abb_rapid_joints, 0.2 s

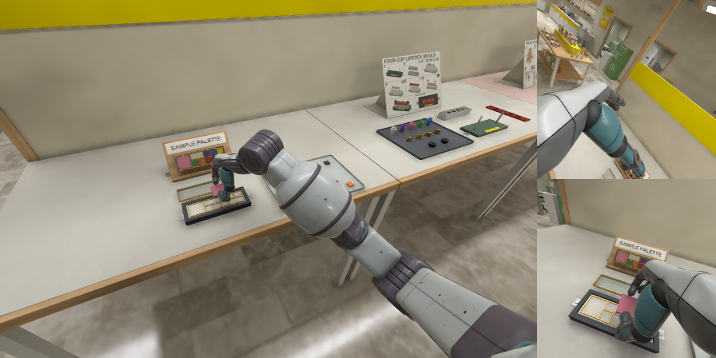R joints 57 27 -26 110 33 -79 42, 763 -97 66, 5 34 -94, 100 2 6, 23, tips 25 28 133, 25 88 135, 9 54 82. L joints 125 42 -56 135 48 -115 149, 620 99 580, 76 -48 -44, -53 -85 0, 119, tips 21 14 152, 30 -130 154, 6 -130 154. Torso joints 448. Head -23 40. Camera 210 -34 564, 70 -30 -65, -39 -92 0
T_ROB_R: MoveAbsJ [57.4,27.4,-26.4,110.3,32.9,-78.9,42.0], vmax, fine, tool0;
T_ROB_R: g_MoveTo 22.6;
T_ROB_R: Set_thumb [24.6,27.8,133.4];
T_ROB_R: Set_index [25.2,87.7,135.2];
T_ROB_R: Set_middle [8.7,53.9,82.0];
T_ROB_L: MoveAbsJ [125.0,42.5,-56.0,135.3,48.2,-114.9,148.8], vmax, fine, tool0;
T_ROB_L: g_MoveTo 119.0;
T_ROB_L: Set_thumb [21.4,13.5,151.9];
T_ROB_L: Set_index [29.9,-129.6,153.6];
T_ROB_L: Set_middle [5.8,-130.1,154.5];
Set_torso [448.4];
Set_head [-22.8,40.2];

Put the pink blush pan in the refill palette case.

T_ROB_R: MoveAbsJ [58.5,23.7,-29.7,110.7,28.4,-80.2,44.8], vmax, fine, tool0;
T_ROB_R: g_MoveTo 7.6;
T_ROB_R: Set_thumb [24.5,33.4,131.4];
T_ROB_R: Set_index [26.0,81.4,133.1];
T_ROB_R: Set_middle [8.7,53.7,80.0];
T_ROB_L: MoveAbsJ [124.9,42.5,-56.1,135.3,48.1,-114.8,148.8], vmax, fine, tool0;
T_ROB_L: Set_thumb [21.3,13.5,151.9];
T_ROB_L: Set_index [29.9,-129.5,153.6];
